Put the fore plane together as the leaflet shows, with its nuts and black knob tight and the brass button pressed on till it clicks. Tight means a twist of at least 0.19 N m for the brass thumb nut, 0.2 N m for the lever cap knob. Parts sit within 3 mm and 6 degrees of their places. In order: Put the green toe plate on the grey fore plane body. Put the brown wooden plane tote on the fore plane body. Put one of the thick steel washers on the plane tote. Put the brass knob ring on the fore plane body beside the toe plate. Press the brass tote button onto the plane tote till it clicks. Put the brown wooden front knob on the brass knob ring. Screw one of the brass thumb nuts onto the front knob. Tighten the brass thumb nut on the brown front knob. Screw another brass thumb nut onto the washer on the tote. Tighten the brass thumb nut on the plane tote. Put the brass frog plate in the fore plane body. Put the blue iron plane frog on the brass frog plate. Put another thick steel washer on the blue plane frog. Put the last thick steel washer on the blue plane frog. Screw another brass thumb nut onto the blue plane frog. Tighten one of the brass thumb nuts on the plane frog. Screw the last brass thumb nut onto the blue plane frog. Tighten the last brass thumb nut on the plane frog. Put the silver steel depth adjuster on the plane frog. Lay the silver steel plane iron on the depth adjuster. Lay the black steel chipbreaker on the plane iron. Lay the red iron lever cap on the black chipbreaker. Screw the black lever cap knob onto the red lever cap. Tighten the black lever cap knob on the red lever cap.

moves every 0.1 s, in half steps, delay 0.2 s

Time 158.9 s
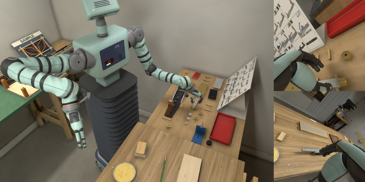C539 R438664383500600500528500404081t513490603i518589604m503590605e363612437 L599754518500600501400500497038t513486604i520435605m506435605e521712571

L516508452
L512510466498502499500
L507512481
L504512495
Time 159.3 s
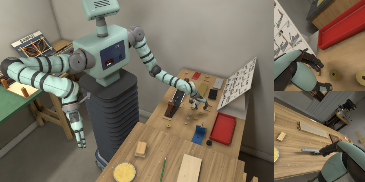C539 R438664383501600500528500404081t513490603i518589604m503590605e363612437 L602756507500600500400500499038t513486604i520435605m506435605e527708561

L502506501
hold
hold
hold
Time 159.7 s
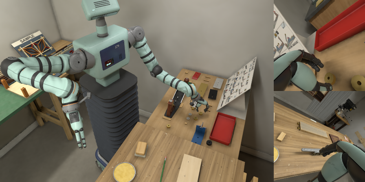C539 R438664383501600500528500404081t513490603i518589604m503590605e363612437 L603758507500600500400500499038t513486604i520435605m506435605e528707560

hold
L499496504
L498496506
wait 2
L499512502
L499528502
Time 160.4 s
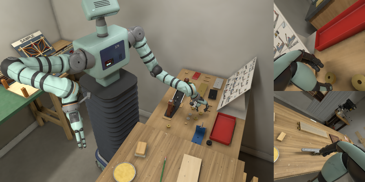C539 R438664383501600500528500404081t513490603i518589604m503590605e363612437 L602758507500600500400500499038t513486604i520435605m506435605e527707561

L499528502
L499520502
L499512502
L499506502
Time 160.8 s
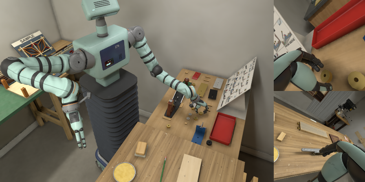C539 R438664383501600500528500404081t513490603i518589604m503590605e363612437 L602763507500600500400500499038t513486604i520435605m506435605e528707560

L499502504
hold
hold
Lt500497500i500503500m500503500
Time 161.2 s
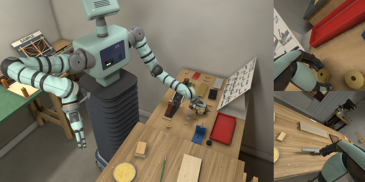C539 R438664383501600500528500404081t513490603i518589604m503590605e363612437 L602765507500600500400500499038t513486604i520435605m506435605e528707560

Lt500495500i500505500m500505500
Lt500495500i500505500m500505500
Lt500496500i500505500m500505500
Lt500496500i500505500m500505500
Li500505500m500505500
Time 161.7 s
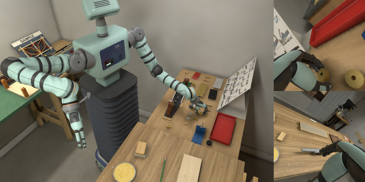C539 R438664383501600500528500404081t513490603i518589604m503590605e363612437 L602765507500600500400500499029t513482604i520440605m506440605e528707560

Lt500496500i500505500m500505500
Lt500496500i500506500m500505500
Lt500498499i500502499m500501499
Lt500491498i499504499m499504498
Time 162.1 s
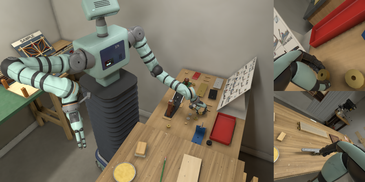C539 R438664383501600500528500404081t513490603i518589604m503590605e363612437 L602765507500600500400500499022t513479605i520445606m506445606e528707560

Lt501485496i499506498m499506497
Lt501483495i499507498m499507497
Li499508497m500508497
Lm500509497
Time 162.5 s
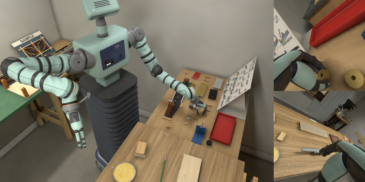C539 R438664383501600500528500404081t513490603i518589604m503590605e363612437 L602765507500600500400500499019t513477604i520446605m505445605e528707560

Li498508498
hold
hold
L500486506
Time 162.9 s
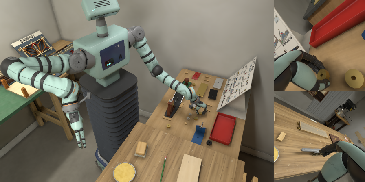C539 R438664383501600500528500404081t513490603i518589604m503590605e363612437 L602765507500600500400500499019t513477604i520446605m505446605e528707560

L499476510
L499476518500502500500
L498478529500506500500
L496480545500508500500e493510548
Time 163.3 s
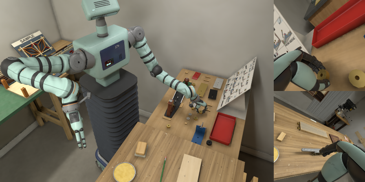C539 R438664383501600500528500404081t513490603i518589604m503590605e363612437 L602761510500600500400500500019t513477604i520446605m505446605e527708562

L496480559500510500500
L495478577500512500500
L494474596498516499500
L491470612500518500500
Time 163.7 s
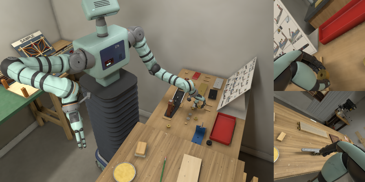C539 R438664383501600500528500404081t513490603i518589604m503590605e363612437 L601756524500600500400500509019t513477604i520446605m505446605e524711575

L490468622500520500500
L490468624499522502500e486476623
L490468622499522502500e488462621
L492468623500520500500e484452616
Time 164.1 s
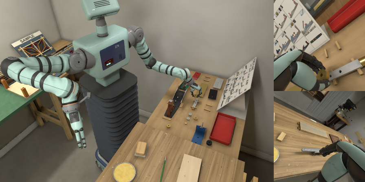C539 R438664383501600500528500404081t513490603i518589604m503590605e363612437 L598751547500600500403500522019t513477604i520446605m505446605e519709600

L491468620500520500500
L492470610499518502500
L493472600499516502500
L494476586500514500500
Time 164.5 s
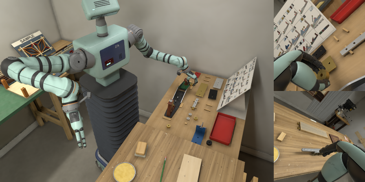C539 R438663384501600500528500404081t513490603i518589604m503590605e363612437 L596744572500600500407500537019t513477604i520446605m505446605e514697624

L496480574500512500500
L496490559500510500500
L498498545500508500500
L499506527
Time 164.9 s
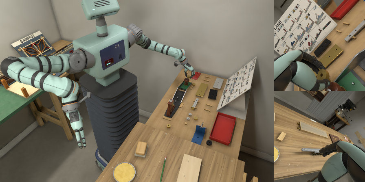C539 R438663384501600500528500404081t513490603i518589604m503590605e363612437 L594741589500600499411501546019t513477604i520446605m505446605e511686636

L499510512502502501500
L499508504
hold
hold
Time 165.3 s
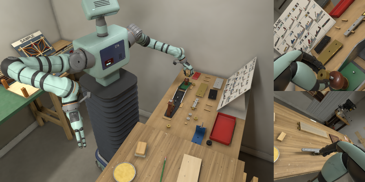C539 R438663384501600500528500404081t513490603i518589604m503590605e363612437 L594743593500600500412500548019t513477604i520446605m505446605e510685637

hold
L500496500
hold
L501496498
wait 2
Lt500485496
hold
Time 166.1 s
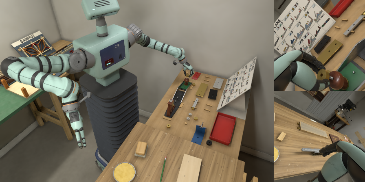C539 R438663384501600500528500404081t513490603i518589604m503590605e363612437 L594742593500600500412500548019t513477604i520446605m505446605e510685637

L498496499
L495498496
L493500494
L495502496499500502500
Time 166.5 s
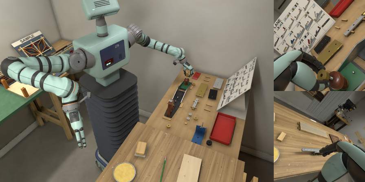C539 R438663384501600500528500404081t513490603i518589604m503590605e363612437 L593743592500600500412500548019t512478604i520447605m505446605e510685637

L498502499
L500502500
hold
hold
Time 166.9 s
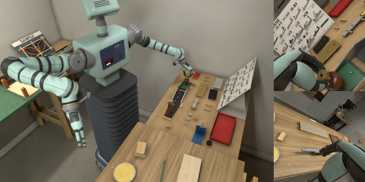C539 R438663384501600500528500404081t513490603i518589604m503590605e363612437 L593744592499600500412500548019t512478604i520447605m505446605e510686637

hold
L500500500501500498500
L501502502
L502502501
L500502500
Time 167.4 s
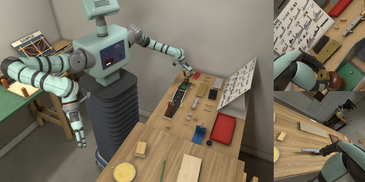C539 R438663384501600500528500404081t513490603i518589604m503590605e363612437 L593744592500600500412500548019t512478604i520447605m505446605e510686637

L500506500
L500508500
hold
hold
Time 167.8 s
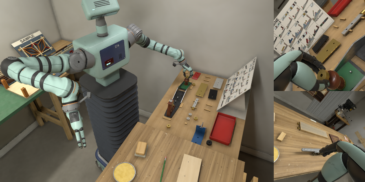C539 R438663384501600500528500404081t513490603i518589604m503590605e363612437 L593746592500600500412500548019t512478604i520447605m505446605e510687636

hold
hold
hold
L499500502
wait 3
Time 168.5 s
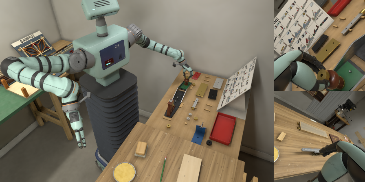C539 R438663383501600500528500404081t513490603i518589604m503590605e363612437 L593746592500600500412500548019t512478604i520447605m505446605e510687636

hold
L502498501
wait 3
L500500500500540500500t501483495i499508497e522476510
L499500502500580500500e545462511
L501498502500592500500
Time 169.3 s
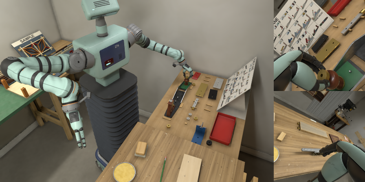C539 R438664384501600500528500404081t513490603i518589604m503590605e363612437 L593746592500600500424500565019t512478604i520447605m505446605e512685637

L501498502500594500500
L502498501499594502500
L502498501499596502500
L502498501500596500500
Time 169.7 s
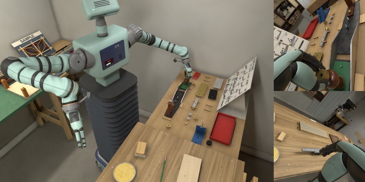C539 R438663384501600500528500404081t513490603i518589604m503590605e363612437 L593746592500600500476500597019t513477604i520446605m505446605e524682633

L502498501500594500500
L502498501500594500500
L502498501502596501500
L502498501502596501500
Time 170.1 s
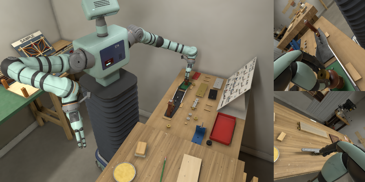C539 R438663384501600500528500404081t513490603i518589604m503590605e363612437 L593747592501600499554501584018t514477604i520446605m505446605e539681621

L502498501502594501500
L502498501502594501500
L502498501502596499500
L502498501502596499500
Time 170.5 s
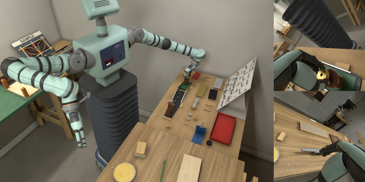C539 R438664383501600500528500404081t513490603i518589604m503590605e363612437 L593746592500600499596500527018t514477604i520446605m505446605e549680608

L502498501502588501500t499488497i499507498m500507497
L500496500502552501500t500496499i500502499m500503499
L498496501500508500500t500501500i500499500m500499500
L498496501500456500500t500501500i500499500
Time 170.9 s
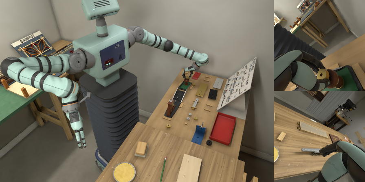C539 R438664383501600500528500404081t513490603i518589604m503590605e363612437 L593746592500600499598500478019t513477604i520445605m505445605e551680605

L498496501500414500500t500502500i500498500m500498500
L498498501500396500500t500502500i500498500m500498500
L499498502500392500500t500504500i500495500m500495500
L499496502500392500500t500504500
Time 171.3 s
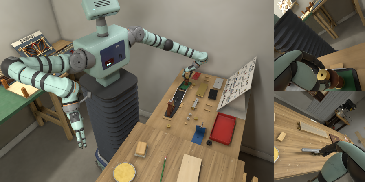C539 R438663383500600500528500404081t513490603i518589604m503590605e363612437 L593747592500600500595500531024t513480604i521443605m505443606e550679608

L498496501500394500500t500502500
L497496503498394499500
L497496503498392499500i499500500
L498496501498392499500
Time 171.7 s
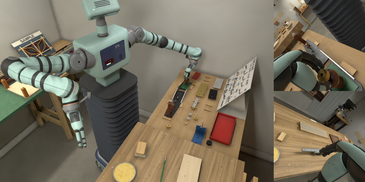C539 R438663384501600500528500404081t513490603i518589604m503590605e363612437 L593746592500600500542500591031t513483604i521439605m505439606e539680623

L498498501499392498500
L498498501501392498500
L498498501501392498500
L497498497499396498500e448498529
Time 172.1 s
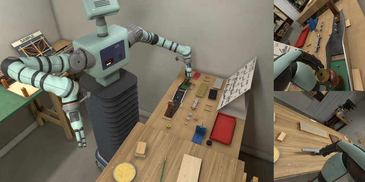C539 R438663384501600500528500404081t513490603i518589604m503590605e363612437 L593747593499600502452498588031t513483604i520439605m505439606e523678636

L495496495497398497500e434552498
L499496496499396498500
L502496501501392498500t500498500i500502500m500503500
L502494501501392496500t500495500i500505500m500506500e453610408
